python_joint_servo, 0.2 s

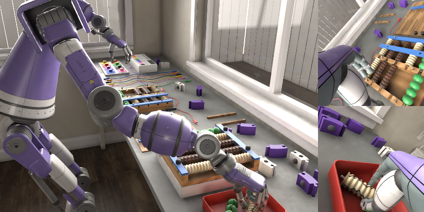R joints 41 47 -5 48 28 -32 26, 499 -646 20, 13 -12 -98, 74 -65 18, 17, tips 16 24 124, 15 67 126, 6 45 63, -10 43 55. L joints 58 107 -63 126 96 -25 -14, 350 358 196, 0 0 -100, -86 51 0, 61, tips 15 -9 124, 21 -85 125, 4 -85 125, -12 -85 122. Torso joints 467. Base. Camera 38 -1209 611, 29 87 -39, 95 -32 -1
right.servo_j([0.715, 0.827, -0.083, 0.843, 0.491, -0.564, 0.456])
right.gripper.move(0.017)
right.move_thumb(0.016, 0.024, 0.124)
right.move_index(0.015, 0.067, 0.126)
right.move_middle(0.006, 0.045, 0.063)
right.move_ring(-0.010, 0.043, 0.055)
left.servo_j([1.010, 1.867, -1.101, 2.200, 1.673, -0.433, -0.247])
left.gripper.move(0.061)
left.move_thumb(0.015, -0.009, 0.124)
left.move_index(0.021, -0.085, 0.125)
left.move_middle(0.004, -0.085, 0.125)
left.move_ring(-0.012, -0.085, 0.122)
torso.move(0.467)
base.move(0.000, 0.000, 0.000)

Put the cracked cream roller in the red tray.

right.servo_j([0.676, 0.860, -0.059, 0.939, 0.491, -0.631, 0.489])
right.gripper.move(0.027)
right.move_thumb(0.016, 0.017, 0.124)
right.move_index(0.015, 0.076, 0.126)
right.move_middle(0.006, 0.044, 0.068)
right.move_ring(-0.010, 0.042, 0.060)
left.move_ring(-0.012, -0.084, 0.122)
